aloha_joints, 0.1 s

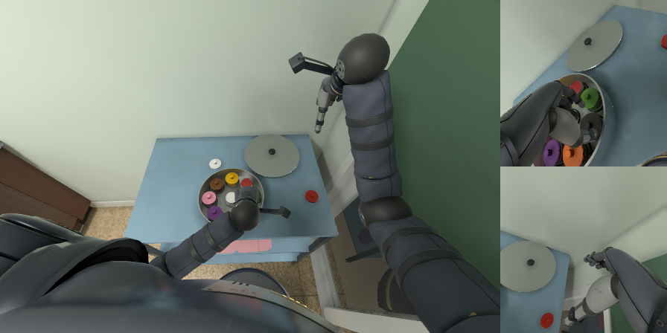R joints 52 0 -29 103 8 -115 32, 573 -53 373, 0 0 -100, 100 0 0, 96, tips 15 -12 123, 21 106 124, 4 106 125, -13 107 122, -28 104 102. L joints -5 12 -41 121 -25 -88 54, 380 87 80, 0 0 -100, -97 -26 0, 28, tips 16 -18 125, 14 -78 126, 7 -43 72, -10 -39 65, -21 -39 59. Torso joints 839. Base. Camera 119 20 719, 55 15 -82, 27 -96 0
[-0.085, 0.211, -0.714, 2.106, -0.436, -1.533, 0.945, 0.29, 0.016, -0.018, 0.125, 0.014, -0.078, 0.126, 0.007, -0.043, 0.072, -0.010, -0.039, 0.065, -0.021, -0.039, 0.059, 0.904, 0.009, -0.508, 1.791, 0.145, -2.010, 0.554, 1.00, 0.015, -0.012, 0.123, 0.021, 0.106, 0.124, 0.004, 0.106, 0.125, -0.013, 0.107, 0.122, -0.028, 0.104, 0.102, 0.839, 0.000, 0.000, 0.000]

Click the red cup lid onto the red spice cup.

[0.072, 0.183, -0.808, 2.022, -0.354, -1.564, 0.930, 0.11, 0.016, -0.027, 0.124, 0.015, -0.072, 0.125, 0.007, -0.043, 0.074, -0.010, -0.040, 0.065, -0.021, -0.039, 0.060, 0.904, 0.009, -0.506, 1.789, 0.146, -2.008, 0.553, 1.00, 0.015, -0.012, 0.123, 0.021, 0.106, 0.124, 0.004, 0.106, 0.125, -0.013, 0.107, 0.122, -0.028, 0.104, 0.102, 0.838, 0.000, 0.000, 0.000]
